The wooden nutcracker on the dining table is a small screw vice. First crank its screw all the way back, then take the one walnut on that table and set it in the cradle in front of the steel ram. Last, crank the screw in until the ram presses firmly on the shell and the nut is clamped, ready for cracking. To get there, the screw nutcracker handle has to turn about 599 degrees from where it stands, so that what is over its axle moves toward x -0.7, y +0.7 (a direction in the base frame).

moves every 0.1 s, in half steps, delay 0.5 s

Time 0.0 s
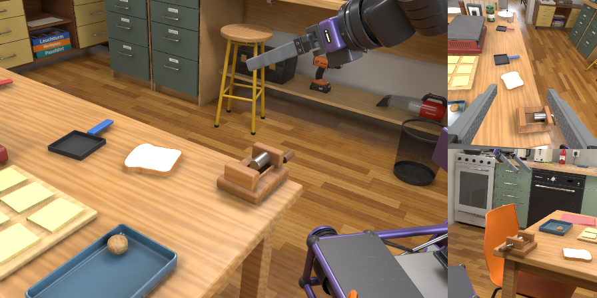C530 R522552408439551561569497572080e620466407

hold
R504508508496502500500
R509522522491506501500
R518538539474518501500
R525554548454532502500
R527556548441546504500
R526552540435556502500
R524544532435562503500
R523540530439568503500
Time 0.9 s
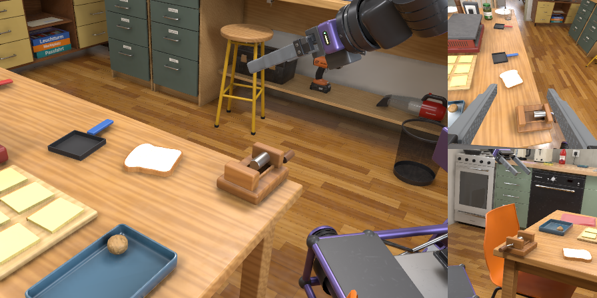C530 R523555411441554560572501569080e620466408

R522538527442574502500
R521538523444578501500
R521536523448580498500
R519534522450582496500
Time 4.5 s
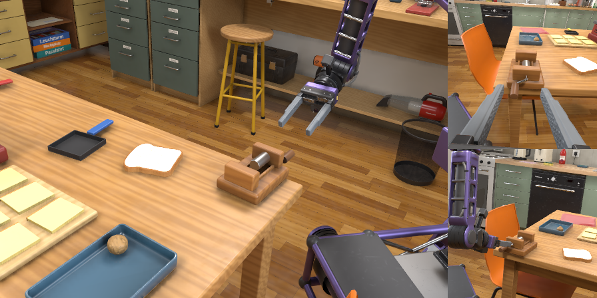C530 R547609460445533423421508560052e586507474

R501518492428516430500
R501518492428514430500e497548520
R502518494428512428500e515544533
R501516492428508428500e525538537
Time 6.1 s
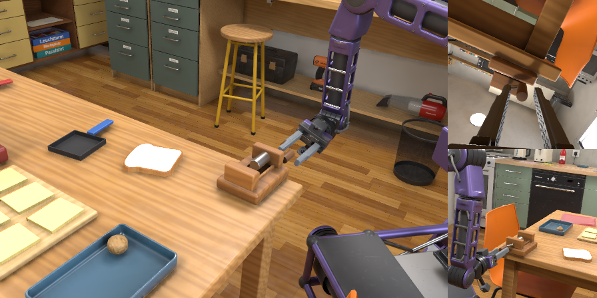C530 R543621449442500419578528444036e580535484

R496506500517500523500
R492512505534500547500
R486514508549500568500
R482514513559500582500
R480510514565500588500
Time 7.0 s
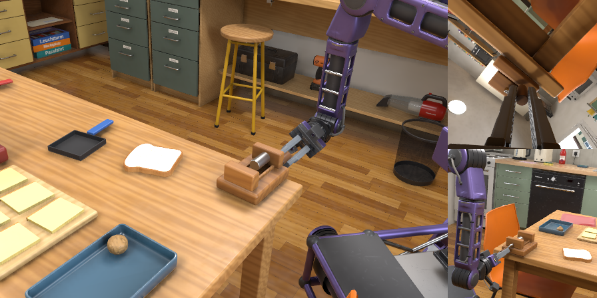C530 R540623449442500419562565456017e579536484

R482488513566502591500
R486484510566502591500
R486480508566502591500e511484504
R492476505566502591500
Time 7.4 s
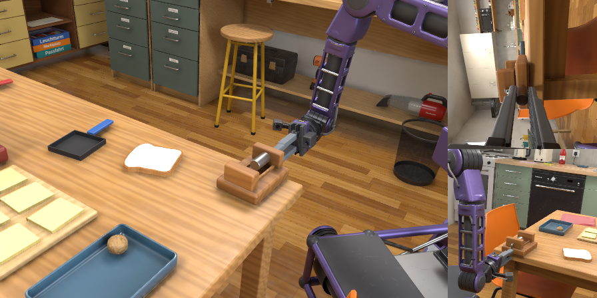C530 R535624452442500419503600498017e582538487

R495474502565500590500
R500474500566500591500
R506474496566500593500
R512476492566500591500
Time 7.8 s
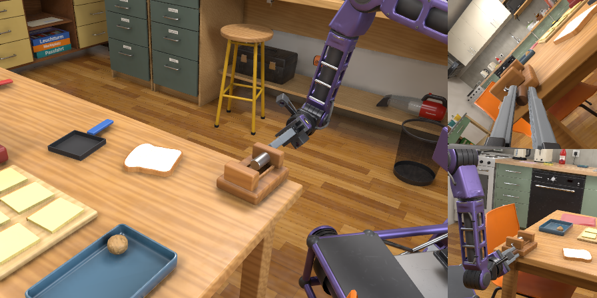C530 R532620454442501419443571542017e585536489

R515480489565500590500
R520484486565500590500
R523490483566500591500
R526496482566500591500
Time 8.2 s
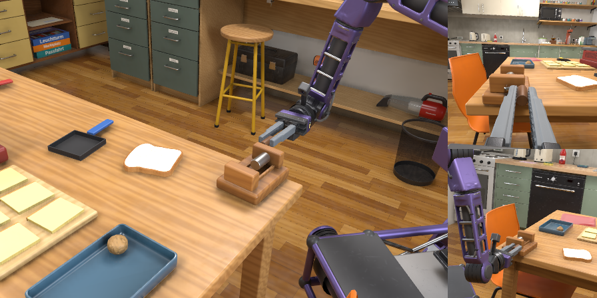C530 R531615455442500419419496558017e589531490

R526504482567500589500
R526512482565500588500
R523518483566500587500
R518522485559500576500
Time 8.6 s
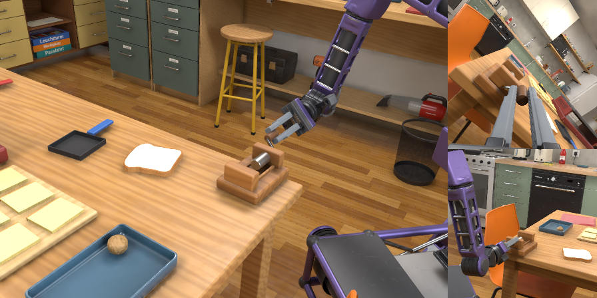C530 R534610453441500419448424538017e595527493

R513524488551502564500
R509522493536502546500
R503518497524500528514
R498514499512500513500
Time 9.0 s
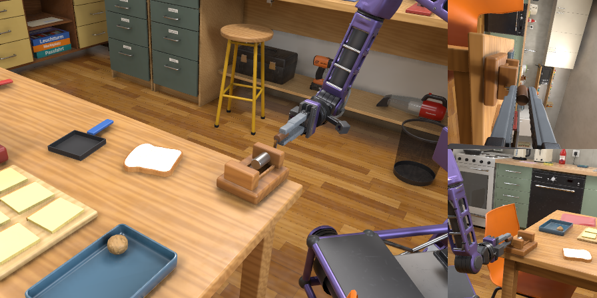C530 R539609449442498419511401494017e602526496

R497510501
hold
R500498500496500492500
R500500500475500465500
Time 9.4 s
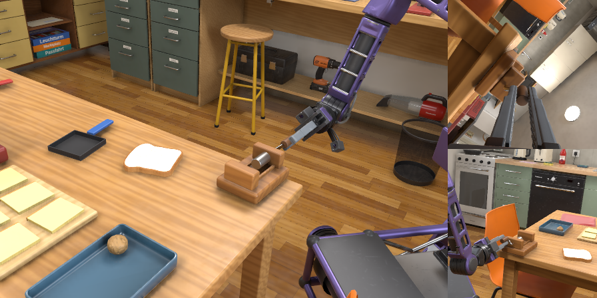C530 R542612447442499419551422465017e608530500

R500500500452500435500
R500500500436498414500
R500500500431498406500
R500502500429498403500
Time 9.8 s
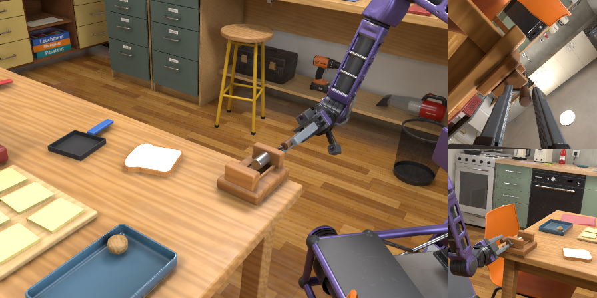C530 R542613447442500419553424462031e609531501

R500500500429500403500
R500500500429500403500
R501500498428500403500
R498500499428500403500
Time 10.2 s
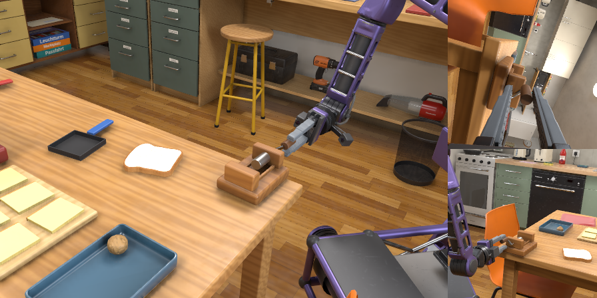C530 R542613447442500418508400495031e604529498

R500500500429498403500
R500500500429498403500
R500500500429500405500
R500500500428500403500
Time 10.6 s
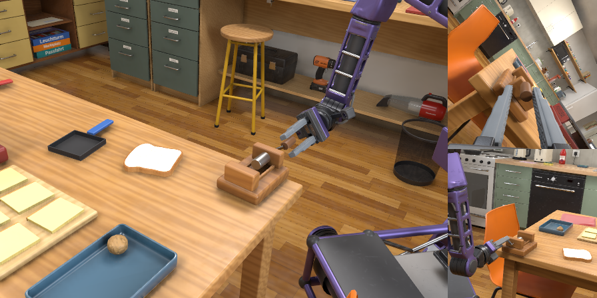C530 R542613447442500419442430541031e597527494

R501502498428498403500
R498500499429500403500
R500500500429500403500
R500500500429500403500
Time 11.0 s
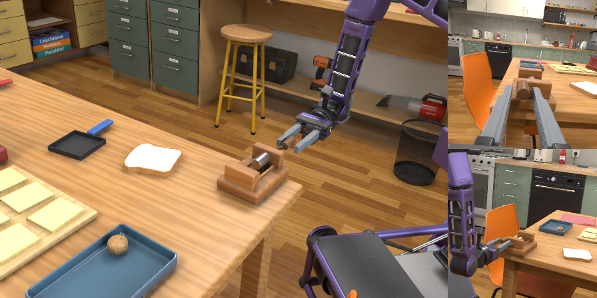C530 R542613447442500419419511558031e592526490

R500500500428498403500
R500500500428498403500
R501500498429500403500
R500500500429500403500
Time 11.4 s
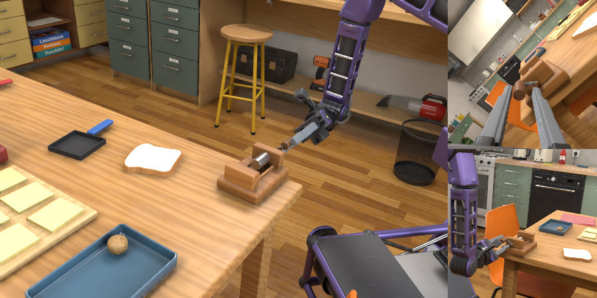C530 R542613447442500419456584532031e587527487

R500500500431498406500
R500502500438498415500
R501500498449500430500
R500500500469500458500
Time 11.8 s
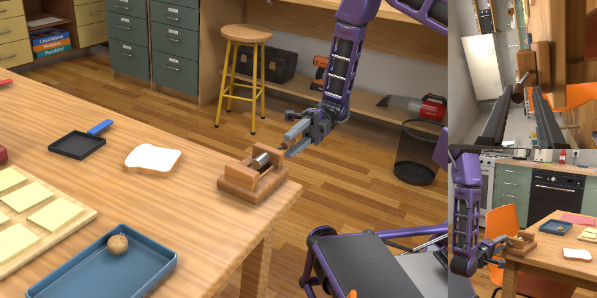C530 R542613447442500419526595482031e583527484

R500500500489500485500
hold
hold
R500500500500500500469
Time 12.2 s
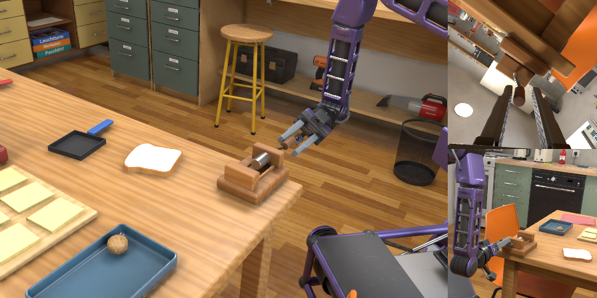C530 R542613447442500418574543448031e580527481

hold
hold
hold
R500500500503500503500
R503506499517500523500e496506499
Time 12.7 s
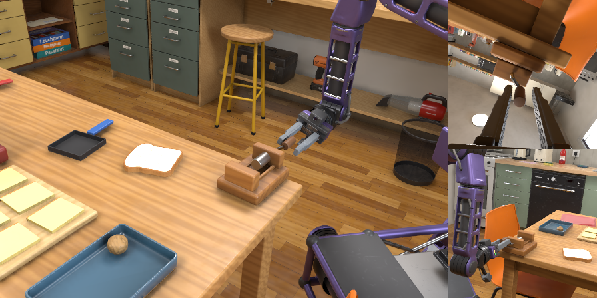C530 R542613447442500419578528444031e579527481

R503514497532500546500
R503520497549500568500
R503526499561502583500
R497530501566502591500
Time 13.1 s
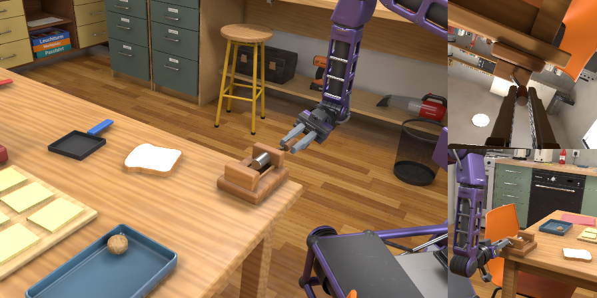C530 R542613447442500419578528444017e579527481

R494530504568502594500
R491528507568502592500
R488526510566502591500
R482522513566500591500
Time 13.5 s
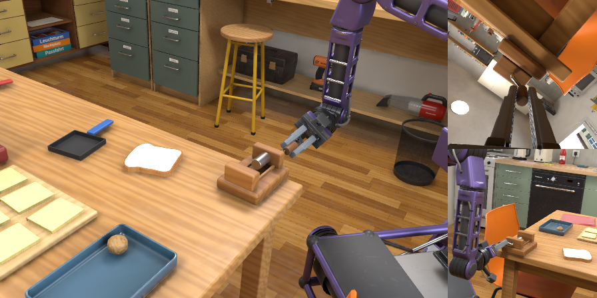C530 R543616446442500418564562455017e579529482

R480518514568500592500
R479512516569502590500
R479508516569502590500
R479502516569502590500
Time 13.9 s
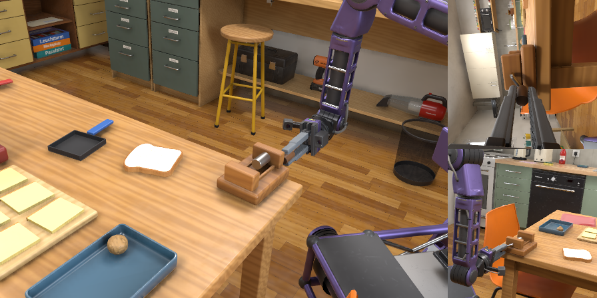C530 R541621447442500419505600497017e582534486

R479498516569500590500
R480492514571500590500
R480488514570502592500
R485482511570504592500e516488508
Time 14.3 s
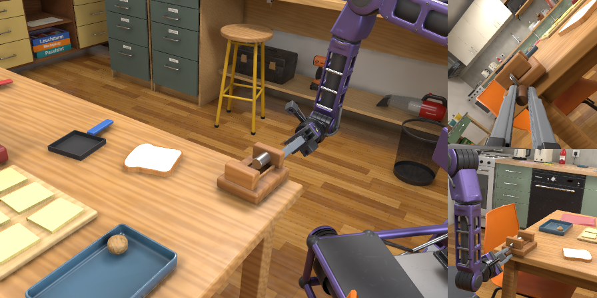C530 R537623451442499419442571541017e585538489

R488478510568504592500
R493474506568504592500
R499472502569504594500
R505472498568504594500
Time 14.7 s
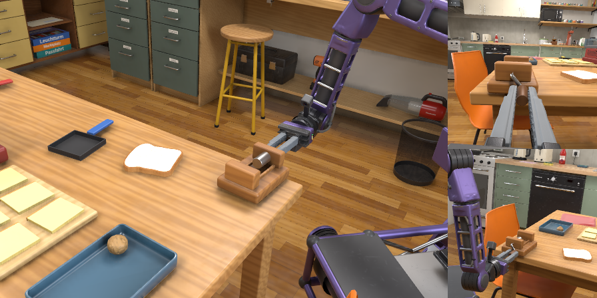C530 R533621453442499418418495558017e589537492

R510476495566502591500
R514480492560502584500
R516484491555502576500
R516490491545500564500
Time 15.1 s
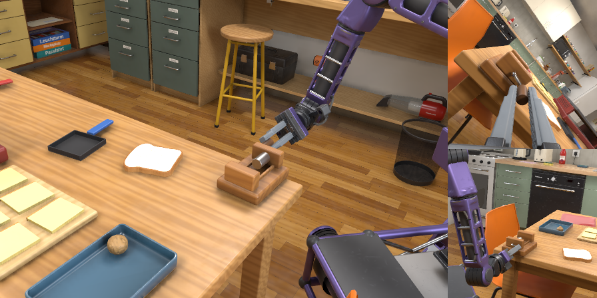C530 R531617455443500418449422536017e593534494

R514494490536500552500
R511496493528500538500
R509498493521500529500
R506498496511498517500
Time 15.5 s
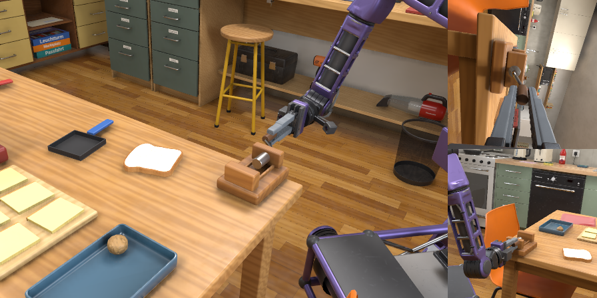C530 R533612453442500419512401491017e600529496

hold
hold
R501498498499498502519
hold
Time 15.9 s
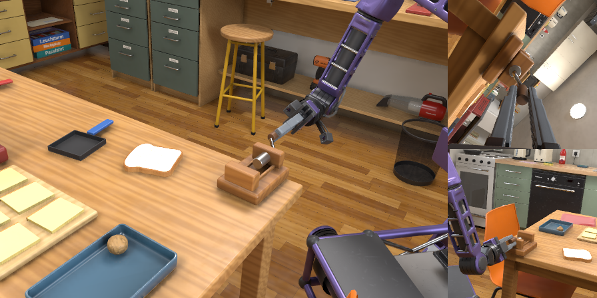C530 R535610452441500419547419465017e605528498

hold
R500500500498500499500
R503500503
R511498515
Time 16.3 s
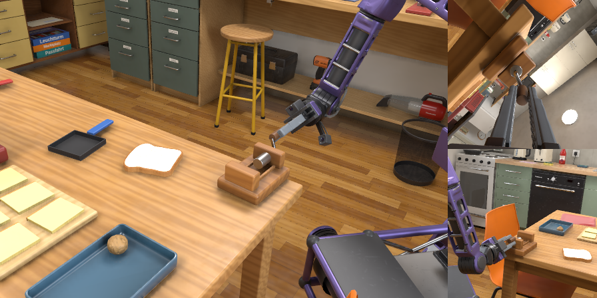C530 R536610451442501419553425461017e606528499

R519494529502500501500
R520480527507498498500
R510462512512492496500
R486446480526484495500
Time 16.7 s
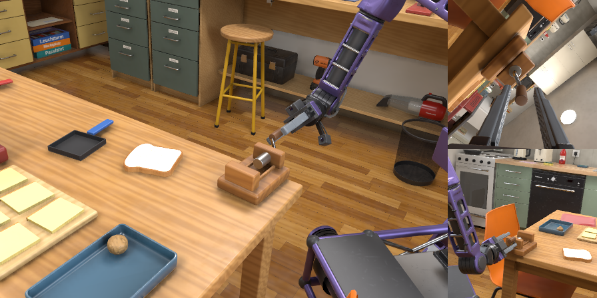C530 R536610451442500419554425462036e606528499

R464438448540474496500
R455452432551464495500
R456472435553458496500
R457488439552454502500
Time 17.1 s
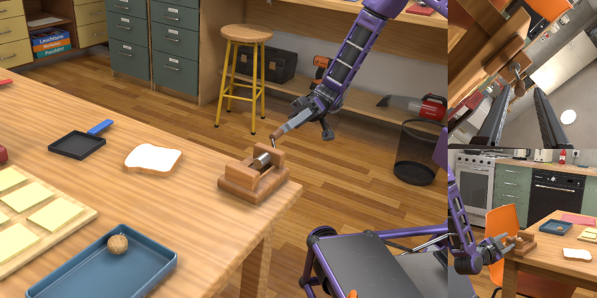C530 R539608456442502418553425461036e608525499

R456498441553450507500
R456506441552446511500
R454510440548442514500
R451512441546438519500
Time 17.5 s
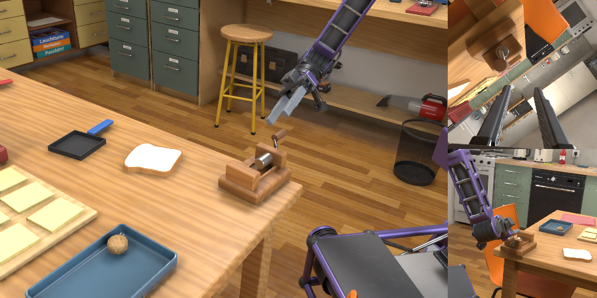C530 R534597447458526413559435452036e602505485

R448512440545436523528
R444512439543436529500
R441510440541434532500
R441510442542434535500
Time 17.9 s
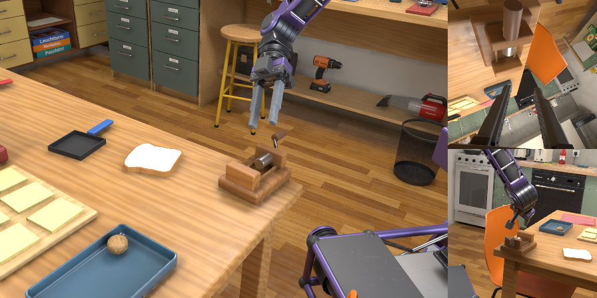C530 R524596434487559420579457456036e591495467

R437508440544436538500
R436506442543440539500
R435506446545444540500
R434506448545448540500
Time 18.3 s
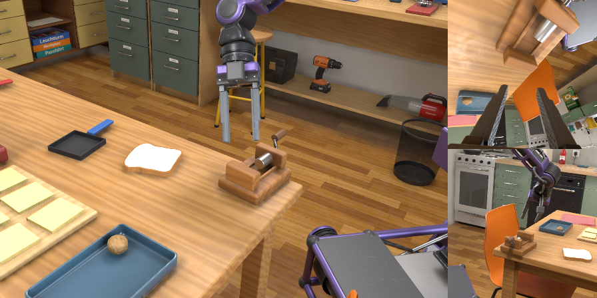C530 R513598421508582443598483489053e579495451

R434504448546452543500
R435506450549458542500
R436508448550464542500
R430514442551470540500e503526360
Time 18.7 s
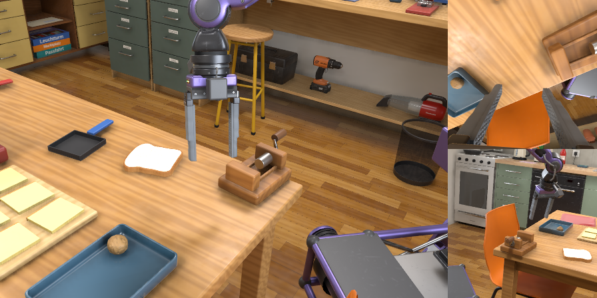C530 R500600409504597475593506535064e573494433

R426518436549476540500
R429526433541484532500
R439530441530492524500
R452526457517498513500
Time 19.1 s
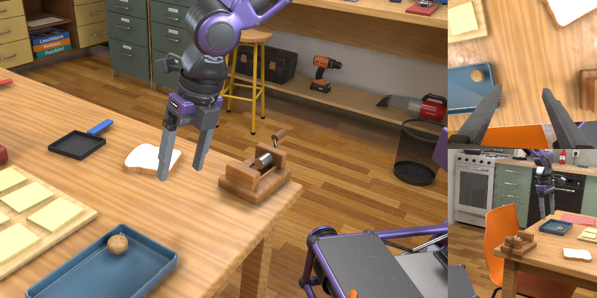C530 R486601397477597505571513570064e573493414

R468520471506500507500
R485512488501500503500
hold
R499500502
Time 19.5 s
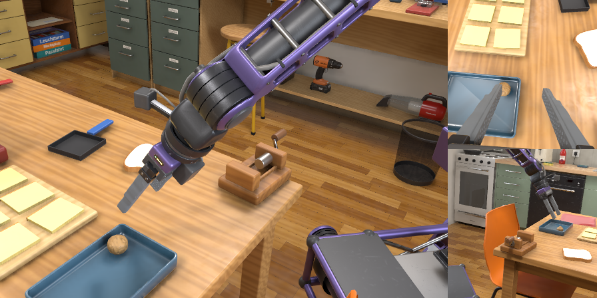C530 R471604383449581529553503585064e572503386

hold
hold
hold
R498520506500502500480
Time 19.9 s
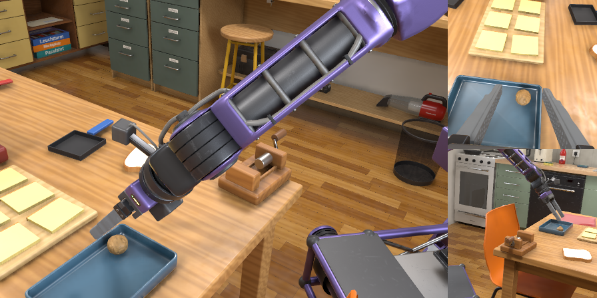C530 R464609376444576534552500586064e570513378

R496542511500506500500
R496554511
R500552506500504500500
R499544502
R500534500
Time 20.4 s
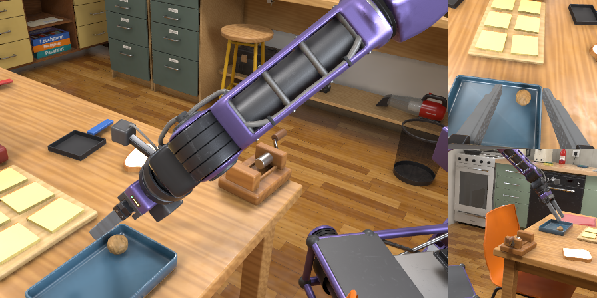C530 R463609376444575534552500586062e570513378

R500516500
hold
R500500500
hold
